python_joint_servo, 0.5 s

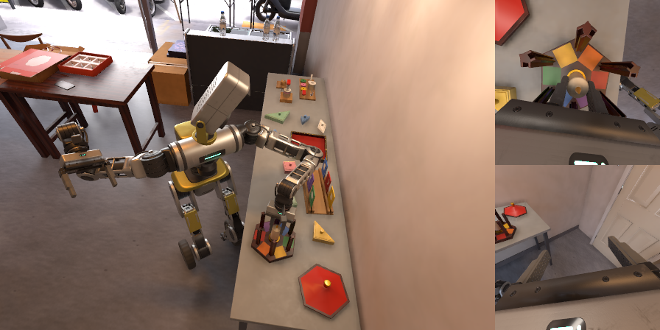R joints 117 129 -40 125 -56 91 -20, 179 -427 403, 90 8 -43, 26 -89 37, 110. L joints 75 44 -69 112 -101 88 15, 445 124 102, 18 -21 -96, -77 -64 0, 34. Torso joints 358. Base. Camera 854 -300 1071, -58 37 -72, 50 87 4
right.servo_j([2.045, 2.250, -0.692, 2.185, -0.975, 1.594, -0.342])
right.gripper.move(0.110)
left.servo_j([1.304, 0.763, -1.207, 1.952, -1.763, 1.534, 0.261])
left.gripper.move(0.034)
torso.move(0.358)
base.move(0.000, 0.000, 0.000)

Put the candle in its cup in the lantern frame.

left.servo_j([1.294, 0.766, -1.212, 1.955, -1.773, 1.526, 0.260])
left.gripper.move(0.024)
